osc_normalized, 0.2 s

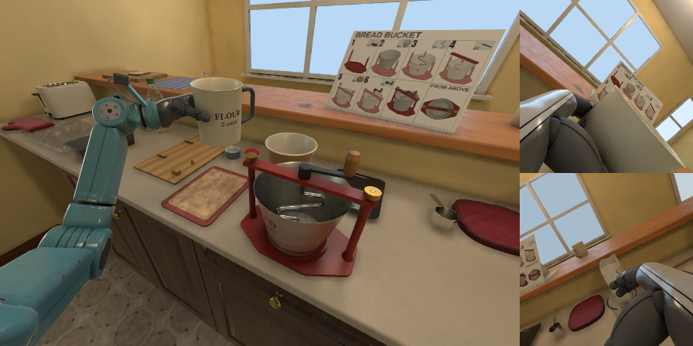R 361 -570 262, 49 79 -37, 85 -52 0, 96, tips 15 -18 119, 21 112 120, 4 113 122. L 566 318 310, 8 -100 -3, -100 -8 0, 96, tips 11 11 123, 22 -108 123, 3 -105 125. Base. Head 23 34. Camera 161 36 454, 76 33 -56, 40 -92 0

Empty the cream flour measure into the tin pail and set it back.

[0.000, 0.000, 0.000, 0.000, 0.000, 0.000, -1.00, 0.000, 0.000, 0.000, 0.000, 0.000, 0.000, 0.000, 0.000, 0.000, -0.210, -0.141, 0.028, 0.006, 0.004, -0.235, -0.82, 0.000, 0.000, 0.000, 0.000, 0.000, 0.000, 0.000, 0.000, 0.000, 0.000, 0.000, 0.000, 0.000, 0.000]
